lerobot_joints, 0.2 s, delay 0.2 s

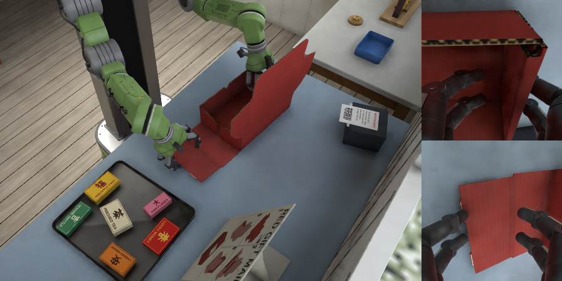R joints 13 9 27 70 151 139 31, 527 -200 35, 0 39 -92, 0 92 39, 61, tips 18 -36 146, 18 40 147, -18 40 147, -18 -41 147. L joints -6 -16 41 85 142 109 60, 526 163 44, 35 1 -94, 0 100 1, 32, tips 18 33 147, 18 -15 144, -18 -15 144, -18 35 147. Torso joints 700. Base. Camera 1061 -603 976, -43 42 -80, 69 73 1
{"right_j1.pos": 12.9, "right_j2.pos": 8.7, "right_j3.pos": 26.6, "right_j4.pos": 69.5, "right_j5.pos": 150.6, "right_j6.pos": 139.2, "right_j7.pos": 30.7, "right_grip.pos": 48, "right_thumb_x.pos": 17.9, "right_thumb_y.pos": -36.4, "right_thumb_z.pos": 146.3, "right_index_x.pos": 18.4, "right_index_y.pos": 40.4, "right_index_z.pos": 146.9, "right_middle_x.pos": -18.4, "right_middle_y.pos": 40.5, "right_middle_z.pos": 146.7, "right_ring_x.pos": -18.4, "right_ring_y.pos": -40.8, "right_ring_z.pos": 146.6, "left_j1.pos": -5.8, "left_j2.pos": -15.7, "left_j3.pos": 41.2, "left_j4.pos": 84.8, "left_j5.pos": 142.3, "left_j6.pos": 109.3, "left_j7.pos": 60.1, "left_grip.pos": 26, "left_thumb_x.pos": 18.5, "left_thumb_y.pos": 32.9, "left_thumb_z.pos": 146.8, "left_index_x.pos": 18.4, "left_index_y.pos": -15.4, "left_index_z.pos": 144.0, "left_middle_x.pos": -18.4, "left_middle_y.pos": -14.7, "left_middle_z.pos": 143.9, "left_ring_x.pos": -18.4, "left_ring_y.pos": 34.6, "left_ring_z.pos": 146.7, "t1.pos": 700.3, "forward.pos": 0.0, "left.pos": 0.0, "turn_left.pos": 0.0}

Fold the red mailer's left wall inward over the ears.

{"right_j1.pos": 12.9, "right_j2.pos": 8.7, "right_j3.pos": 26.2, "right_j4.pos": 69.6, "right_j5.pos": 151.8, "right_j6.pos": 139.0, "right_j7.pos": 31.4, "right_grip.pos": 42, "right_thumb_x.pos": 18.9, "right_thumb_y.pos": -22.4, "right_thumb_z.pos": 144.3, "right_index_x.pos": 18.4, "right_index_y.pos": 40.8, "right_index_z.pos": 146.9, "right_middle_x.pos": -18.4, "right_middle_y.pos": 40.8, "right_middle_z.pos": 146.7, "right_ring_x.pos": -18.4, "right_ring_y.pos": -41.2, "right_ring_z.pos": 146.7, "left_j1.pos": -6.2, "left_j2.pos": -15.6, "left_j3.pos": 41.1, "left_j4.pos": 84.6, "left_j5.pos": 142.8, "left_j6.pos": 109.5, "left_j7.pos": 60.3, "left_grip.pos": 0, "left_thumb_x.pos": 18.4, "left_thumb_y.pos": 11.3, "left_thumb_z.pos": 142.2, "left_index_x.pos": 18.4, "left_index_y.pos": -3.2, "left_index_z.pos": 141.1, "left_middle_x.pos": -18.4, "left_middle_y.pos": -2.9, "left_middle_z.pos": 140.8, "left_ring_x.pos": -18.4, "left_ring_y.pos": 6.7, "left_ring_z.pos": 140.0, "t1.pos": 700.2, "forward.pos": 0.0, "left.pos": 0.0, "turn_left.pos": 0.0}
